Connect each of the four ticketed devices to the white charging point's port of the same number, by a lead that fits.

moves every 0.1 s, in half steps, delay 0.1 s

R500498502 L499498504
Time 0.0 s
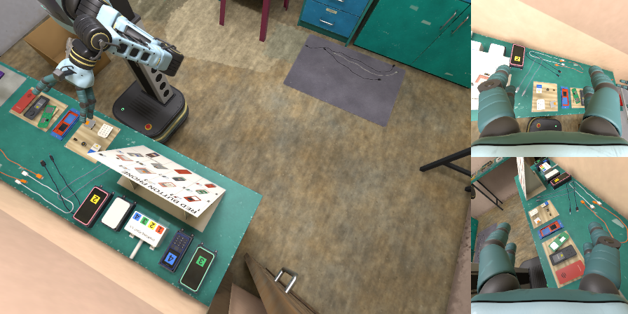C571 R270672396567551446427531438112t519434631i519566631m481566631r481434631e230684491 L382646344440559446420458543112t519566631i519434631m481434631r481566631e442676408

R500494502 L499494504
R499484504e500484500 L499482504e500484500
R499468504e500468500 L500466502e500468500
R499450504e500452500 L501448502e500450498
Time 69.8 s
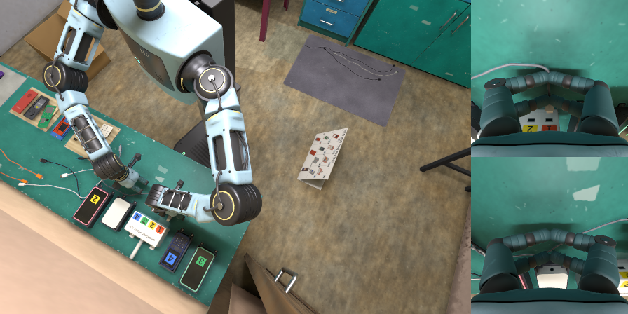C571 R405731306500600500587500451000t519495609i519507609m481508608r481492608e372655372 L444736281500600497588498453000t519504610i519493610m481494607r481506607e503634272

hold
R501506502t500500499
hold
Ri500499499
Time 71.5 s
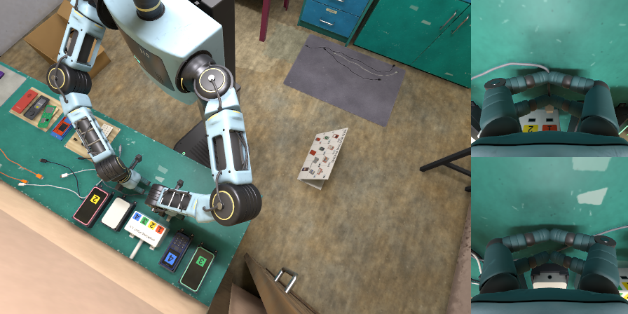C571 R405734306500600501588500453000t519494609i519508609m481508608r481492608e373656372 L444736281500600497588499453000t519504610i519493610m481494607r481506607e503634272

R495474513490534500500r500492501e471494516
R493480519485552501500e465498526
R490490524482568500500i500502500
R488494526481578495500
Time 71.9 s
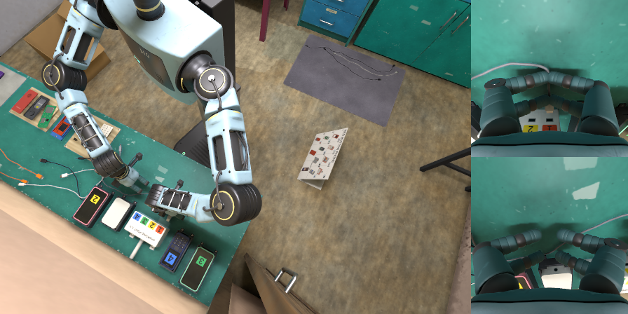C571 R404730307500600496580498440019t519482609i519517609m481516609r481484609e369655374 L444736281500600497588499453000t519504610i519493610m481494607r481506607e503634272

R485498527477584492500
R483498527476586490500t500501500i500499500
R482498524476586488500
R482498524477586486500
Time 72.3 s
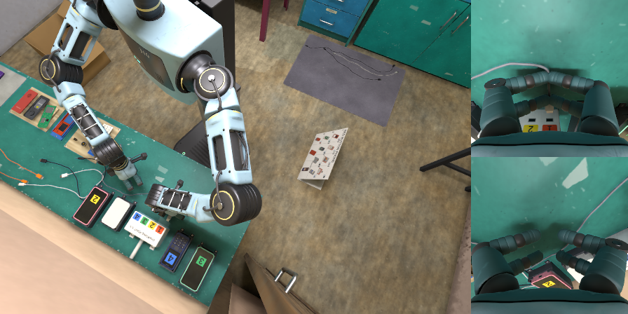C571 R402729311498599484546487412020t519482609i519518609m481517609r481483609e363659383 L444736281500600497588499453000t519504610i519493610m481494607r481506607e503634272

R479496526476586482500
R477496525476584480500e483526562
R473494526482584479500e486522556
R473494526491584477500
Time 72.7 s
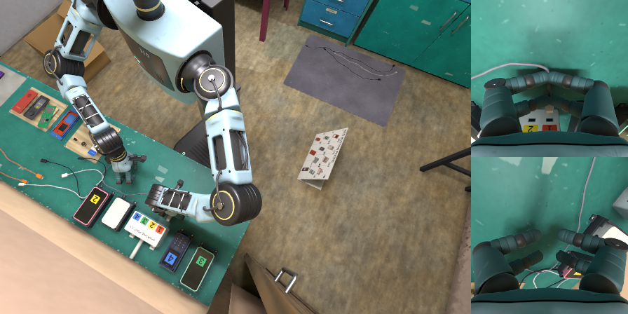C571 R399729314497596473498473404018t519483609i519517609m481517609r481483609e359664393 L444736281500600497588499453000t519504610i519493610m481494607r481506607e504634272

R473494526500584475500
R471496528508584475500
R468498529514584477500
R468498531518584478500
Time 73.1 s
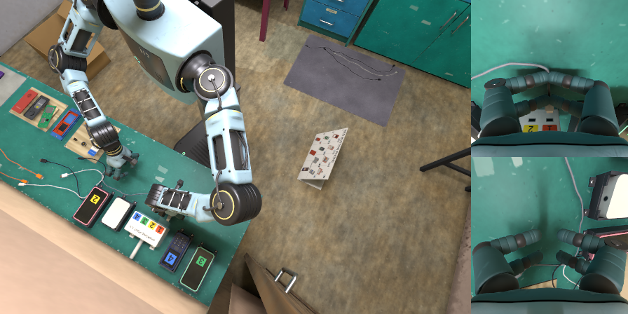C571 R394728318496596472451474417018t519483609i519517609m481517609r481483609e359667400 L444736281500600497588499453000t519504610i519493610m481494607r481506607e504634272

R466498531519586480500e506510510
R467500533519586480500e504508509
R465500533520586484500
R465502535520584486500
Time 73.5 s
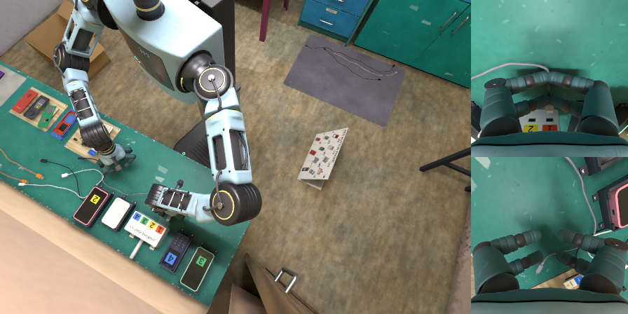C571 R389728323498599484415489448018t519483609i519517609m481517609r481483609e360669402 L444736281500600497588499453000t519504610i519493610m481494607r481506607e503634272

R465502535521580491500
R469500534518574494500
R477500527515556497500
R485500519509538498500
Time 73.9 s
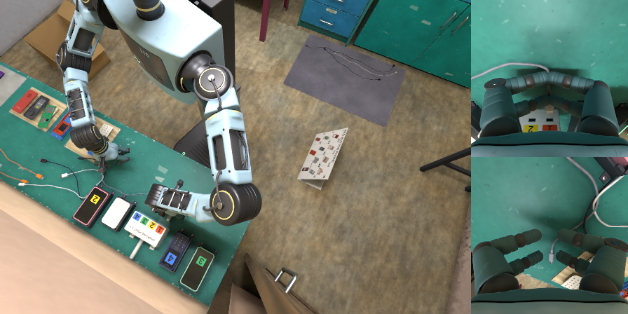C571 R383728328500600495400499491018t519483609i519517609m481517609r481483609e361671404 L444736281500600497588498453000t519504610i519493610m481494607r481506607e503634272

hold
R497500505502508500500
hold
hold
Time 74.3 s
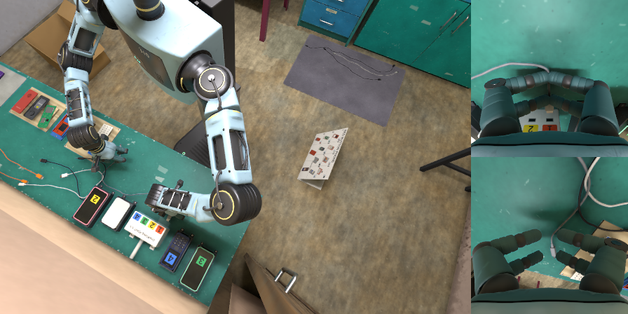C571 R381728331500600499400500507018t519483609i519517609m481517609r481483609e362672405 L444736281500600497588498453000t519504610i519493610m481494607r481506607e503634272

hold
R501506506500494500500t500501499i500498499m500498499r500502499
R502514511500486500500t500505497i500493495m500492495r500508495
R501534521500474500500t500502499i500497498m500497498r500503498
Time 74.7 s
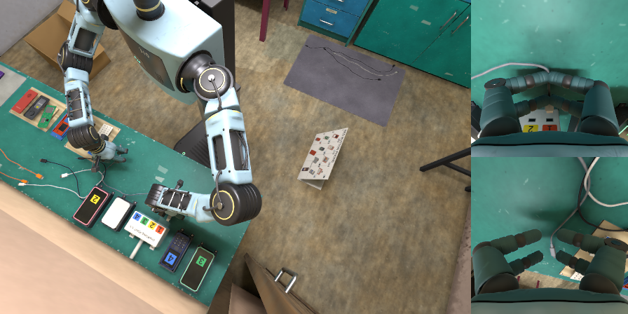C571 R381729331500600500400500506017t519483608i519516608m481516609r481484609e362672405 L444736281500600497588498453000t519504610i519493610m481494607r481506607e503634272

R502550527500464500500t500505497i500492495m500492495r500509495
R502560527500466500500t500500501i500499501m500499501r500501501
R502558519500476500500t500504499i500495498m500494498r500505498
R502544511t500498503i500504504m500504504r500495504
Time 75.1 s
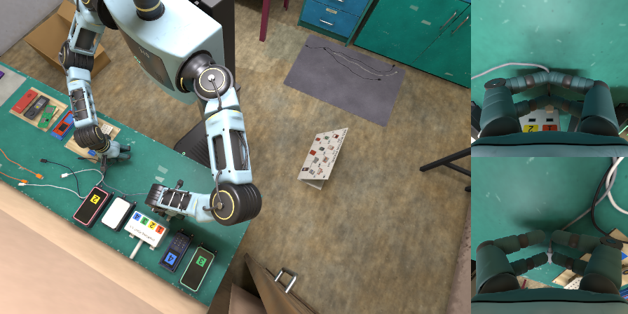C571 R381737334500600500401500489007t519487607i519511605m481510606r481490606e361673408 L444736281500600497588498453000t519504610i519493610m481494607r481506607e503634272

R501528504
R499514504
Rm500503502
Ri500502502m500503502
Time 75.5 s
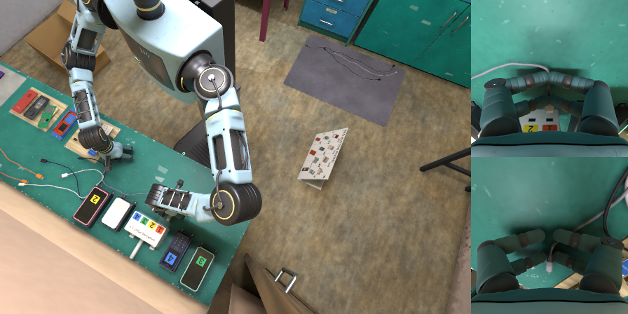C571 R382741335500600500401500485010t519487608i519513608m481512608r481487608e362674408 L444736281500600497588499453000t519504610i519493610m481494607r481506607e503634272

Rt500498502i500503502m500504502r500497502
Rt500497502
Rt500497503m500504503r500496503
R501502502t500493503i500507503m500508503r500493503
R501496502t500493503i500508503m500508503r500492503
R501494504t500492503i500508503m500509503r500492503
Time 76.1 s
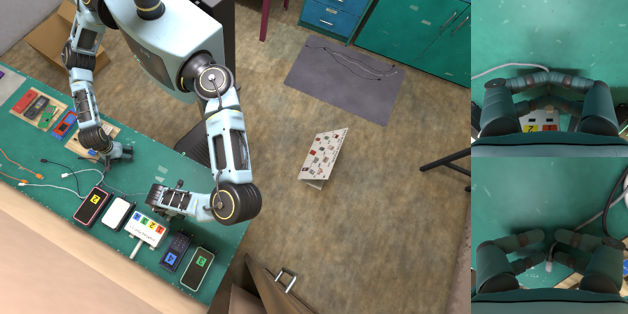C571 R381741335500600500401500485014t519485608i519515608m481515608r481485608e362674408 L444736281500600497588498453000t519504610i519493610m481494607r481506607e503634272

R498498508500502500500i500506502r500494502
R496502507500504500500m500504501r500496501
R498510508t500499499i500500499m500501499r500500499
R499512506t500505497i500494496m500494496r500506496
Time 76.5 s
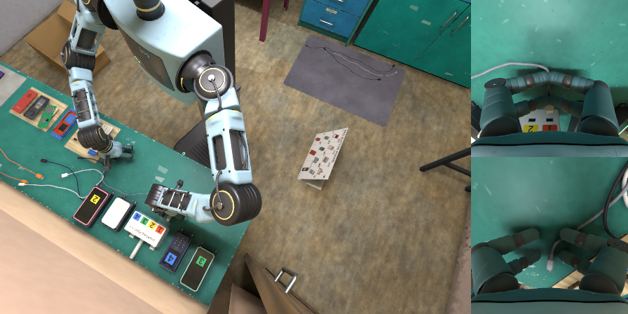C571 R381740335500600500401500486026t519479610i519521610m481522610r481479610e362674409 L444736281500600497588499453000t519504610i519493610m481494607r481506607e503634272

R499512506t500508495i500488493m500488493r500512493
Rt500511493i500484490m500484490r500516490
Rt500509495i500487492m500486492r500514492
Rt500497503i500506505m500505505r500494505
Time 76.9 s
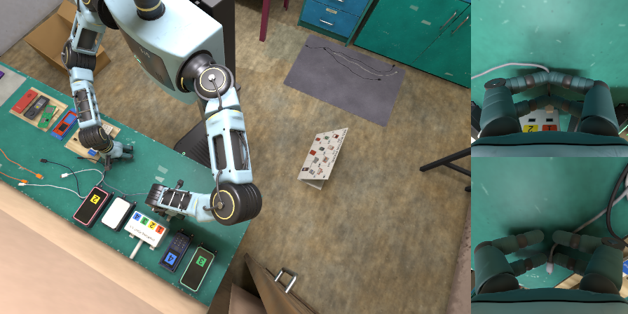C571 R381741336500600500401500486006t519487606i519509603m481510603r481491603e362674409 L444736281500600497588499453000t519504610i519493610m481494607r481506607e503634272

Rt500493504m500510508r500489508
Rt500491505m500512508r500487508
Rt500488505i500509503m500511505r500488505
R501500502t500488503i500509502m500512503r500488503e495494497
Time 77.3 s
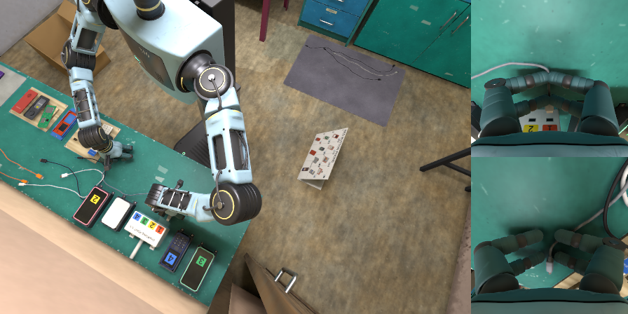C571 R381741336500600500401500487015t519484608i519515608m481515608r481484608e362674409 L444736281500600497588498453000t519504610i519493610m481494607r481506607e503634272

R501496502t500489503i500509502m500511503r500488503
R500484502i500507501m500509502
R499474504500504500500t500495502i500502500m500506502
R497472503500516500500t500503498i500494497m500495497r500505497
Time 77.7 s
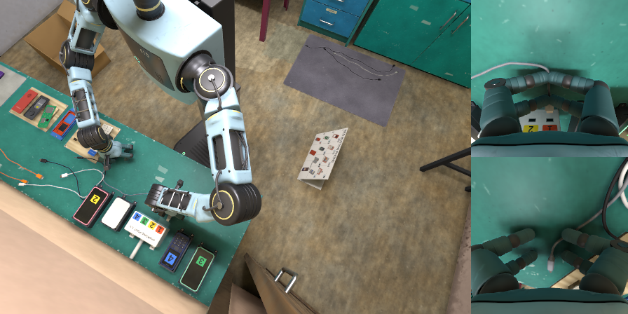C571 R381740336500600500401500487034t519474611i519524609m481526610r481474610e361673409 L444736281500600497588498453000t519504610i519493610m481494607r481506607e503634272

R495478503500530500500t500511493i500485492m500484491r500516491
R494486501500542500500t500503499i500499500m500497499r500503499
R494494501500550500500t500502499i500497500m500497499r500503499
R494500501500548500500t500498502i500507504m500505503r500496503
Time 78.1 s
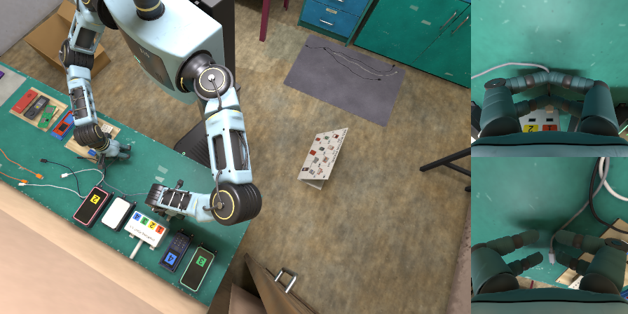C571 R380736336500600500400500503021t518479608i519516606m481518606r481482607e361673410 L444736281500600497588498453000t519504610i519493610m481494607r481506607e503634272

R495510503500542500500m500503502
R495520503500528502500
R497530503
R499528504
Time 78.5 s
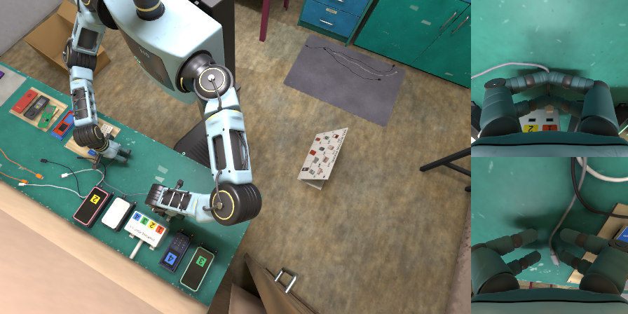C571 R379738336500600500403500525027t518478609i519521609m481521609r481479609e363675410 L444736281500600497588498453000t519504610i519493610m481494607r481506607e503634272

R501522502
hold
R500510502
Rr500499501
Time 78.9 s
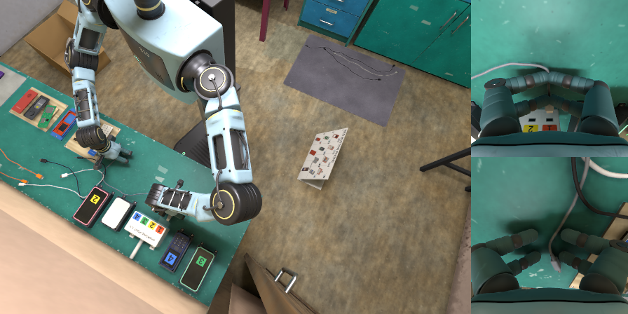C571 R379741336499600500404500526027t518478608i519522609m481522609r481479608e364675410 L444736282500600497588499453000t519504610i519493610m481494607r481506607e503634272

Rt500500501
Ri500500501r500498501
Rm500500501
R500506502
R500498502
R499494506r500498502
R496490509t500500501i500500501m500500501
R495492511t500500501
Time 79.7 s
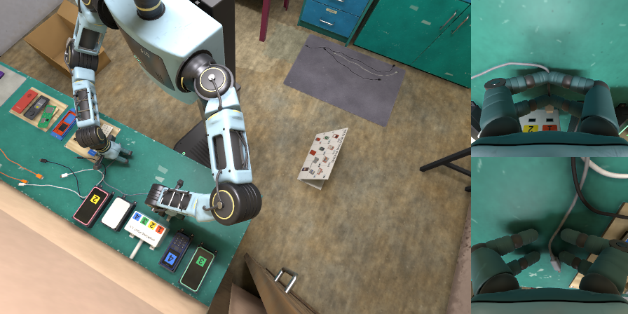C571 R379741336500600500404500526027t518478609i519522609m481522609r481478609e364675410 L444736281500600497588498453000t519504610i519493610m481494607r481506607e503634272

R497500512r500501500
R498508508t500500499r500501499
R499512504t500500499
R500512502
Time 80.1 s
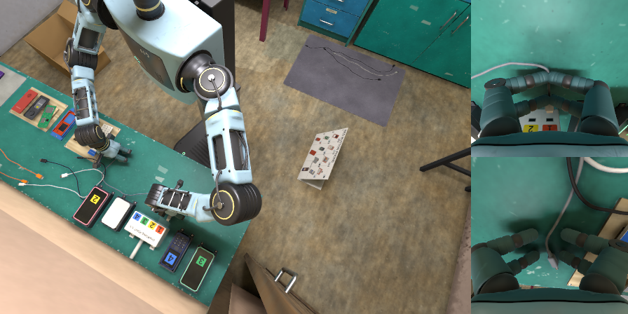C571 R378740337500600500404500526027t518478610i519522610m481522610r481478610e363675412 L444736281500600497588498453000t519504610i519493610m481494607r481506607e504634272

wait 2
Rm500501500
Rt500500501
Rr500500501
Rt500504501i500496501m500496501r500504501
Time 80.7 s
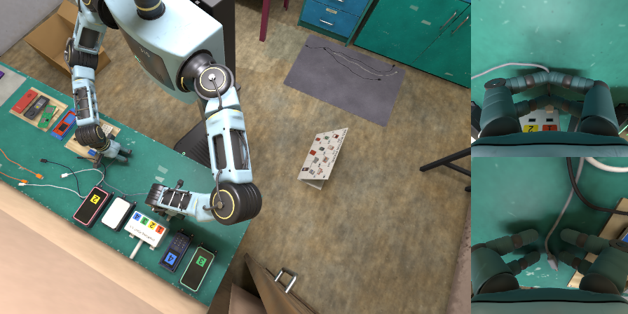C571 R378741337499600500404500526027t518479608i519522609m481521608r481479608e364675412 L444736282500600497588498453000t519504610i519493610m481494607r481506607e503634272

hold
Rt500504501i500495501r500504501
Rt500504501i500495501m500496501r500504501
Rt500504501i500495501m500496501r500504501
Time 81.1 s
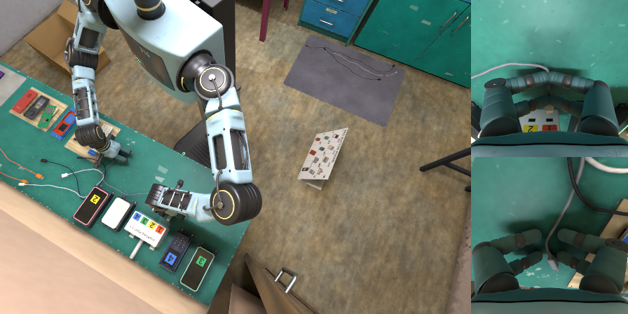C571 R378741337500600500403500526018t518483609i519517609m481518609r481482608e364675412 L444736281500600497588499453000t519504610i519493610m481494607r481506607e503634272

Rt500504501i500495501m500496501r500504501
Rt500505501i500495501m500496501r500504501
Rt500505501i500495501m500496501r500504501
Rt500504501i500495501m500496501r500504501
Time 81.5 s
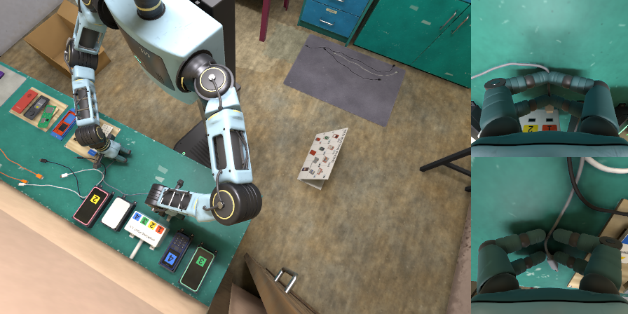C571 R378741337500600500403500526007t518489609i519511609m481513609r481487608e364675412 L444736281500600497588499453000t519504610i519493610m481494607r481506607e503634272

Rt500504501i500495501m500498501r500504501
Rt500505500i500495500m500501500r500499500
Rt500505500i500495500m500501500
Rt500505500i500495500
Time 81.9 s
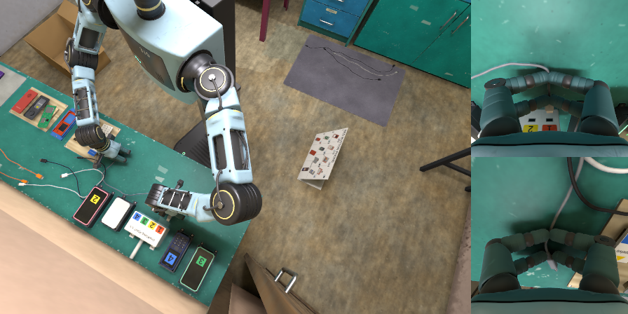C571 R378741337500600500403500526000t518493609i519507609m481512609r481489609e364675412 L444736281500600497588499453000t519504610i519493610m481494607r481506607e503634272

Rt500505500
Rt500501500
Rt500502498i500495497m500496498r500504498
Rt500507493i500488490m500488492r500512492
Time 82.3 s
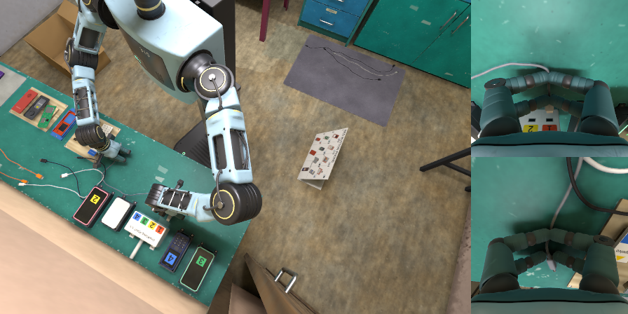C571 R378741337499600499403500526000t519495609i519506610m481513609r481488609e364675412 L444736281500600497588499453000t519504610i519493610m481494607r481506607e503634272

Rt500512490i500482483m500482485r500518485
Rt500513489i500481482m500482484r500517484
R501502502i500482483m500485487r500515487
R503496503
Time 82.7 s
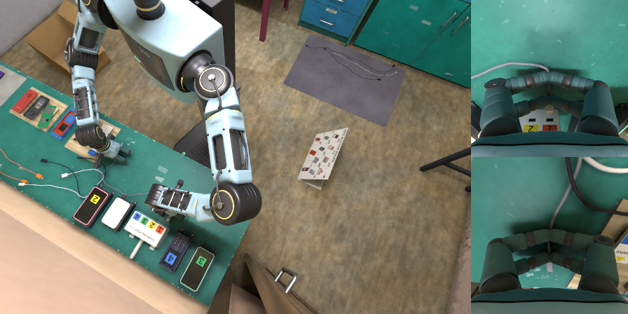C571 R378741337499600499403500526000t518495608i519506608m481507606r481493606e364675412 L444736281500600497588498453000t519504610i519493610m481494607r481506607e503634272

R503494503t500511491i500483485m500488490r500513490
R501492502t500510493i500485488m500490492r500510492
R501490502t500508494i500488490m500493494r500508494
R500488502t500506496i500491493m500496497r500505497
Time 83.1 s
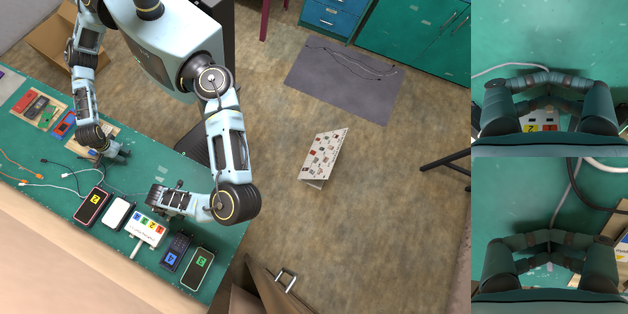C571 R378740337500600500403500526000t519495608i519506609m481507606r481493606e364675412 L444736281500600497588498453000t519504610i519493610m481494607r481506607e503634272

R500484502t500504498i500493496m500498499r500502499e490492498
R500478502t500505497i500493495m500497498r500503498
R500474502i500492494m500496497
R501472502t500506496i500491494m500495497r500505497
